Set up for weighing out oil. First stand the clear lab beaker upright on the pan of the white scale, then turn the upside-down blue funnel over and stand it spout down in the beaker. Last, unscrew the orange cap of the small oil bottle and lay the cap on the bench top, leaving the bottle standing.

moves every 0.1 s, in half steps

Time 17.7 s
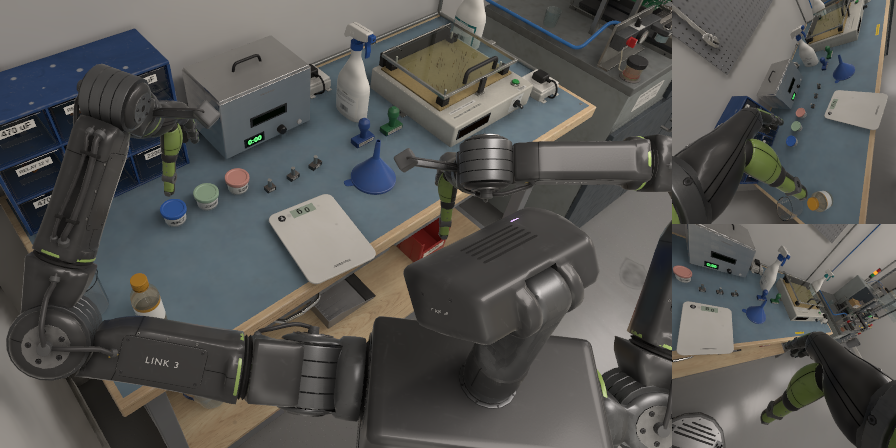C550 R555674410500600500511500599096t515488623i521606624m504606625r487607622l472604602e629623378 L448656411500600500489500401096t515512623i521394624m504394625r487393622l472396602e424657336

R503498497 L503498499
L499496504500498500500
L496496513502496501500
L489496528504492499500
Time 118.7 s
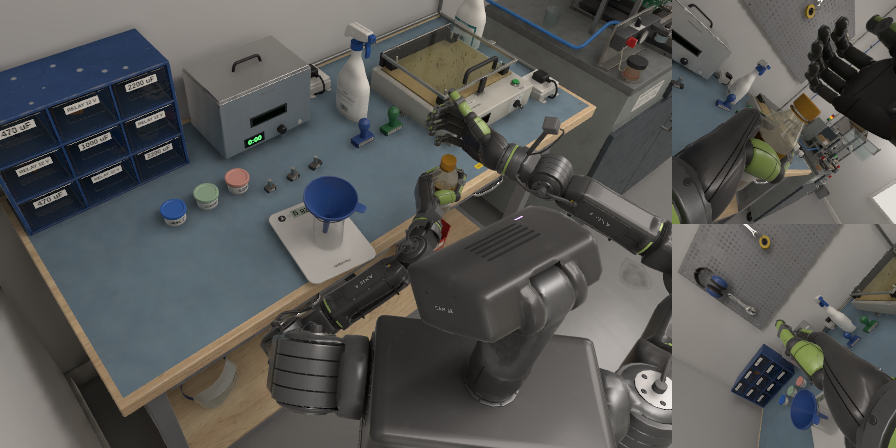C550 R552668449400499492492500600000t565596580i523581605m505585612r487579606l469569592e661685384 L575704460582496557557511419000t521459617i521449620m505460618r489454619l473439609e491743380

R501502498501500496500 L496498494496500505500i499519490
R502504501504500495500 L494500494494500506500
R501508504504500493500 L494502494491500508500
R503514505505500491500 L494500494491500508500t503465478
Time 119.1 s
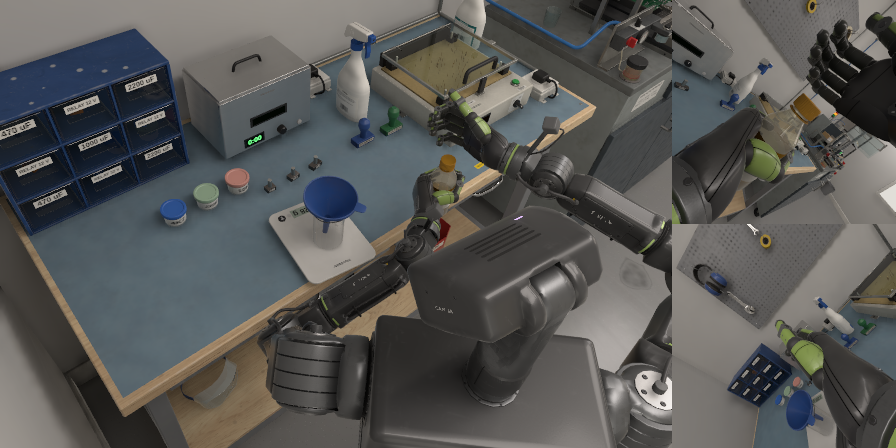C550 R553669450400503492492498600000t565596580i523580605m505584611r487579606l469569591e661684384 L575705459582502557556510418000t521460617i520449620m505460618r489454619l473439609e489742381

R503520505505500491500 L496500494494500506500
R503524503 L497500495496500505500
R500526500503500497500
R499522497
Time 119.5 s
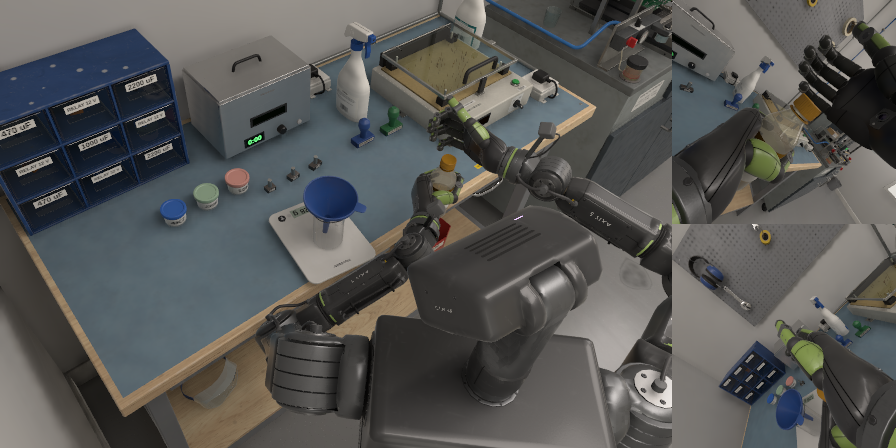C550 R554674451401507492492496600000t565596580i523580605m505584611r487579606l469569591e661687384 L574705459582507557556509418000t521460617i520449620m505460618r489454619l473439609e488741382

R497520497
R497514497e500502500
R497508497i500493497m500493496r501493497l500494497
R497502497i499487493m500486492r501486493l501489493
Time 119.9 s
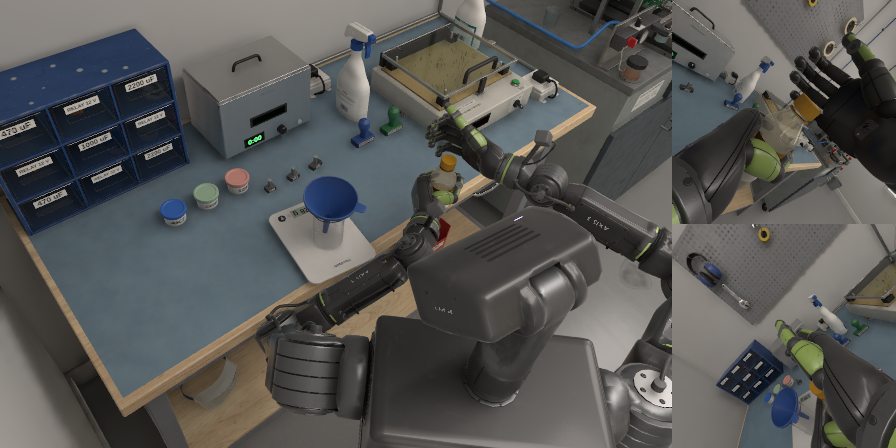C550 R554679451401508492492496600000t565596580i523579604m505583611r487577605l469568590e662688383 L574705459582507557556509418000t521460617i520449620m505460618r489454619l473439609e488741382

R496500494i499487493m500486492r501486492
R492498493i500489492m500487491r500488491l501491492
R492498491i500491491m500489490r500490490l500500501
R494498492i500492490m500490489r500491490l500501502
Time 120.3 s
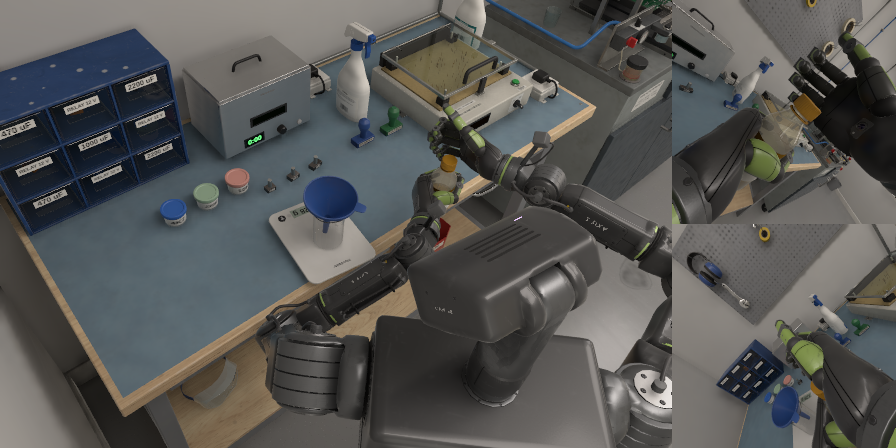C550 R553679451401508492492495600000t565596580i523563594m504565599r488560594l470558583e661687384 L574705458582507557556510418000t520460617i520449620m505460618r489454619l473439609e488741382

Ri500493490m500492489r500493489
Ri500494490m501493489r500494489
Ri500494490m501493488r501494489
Ri500494489m501493488r500500501
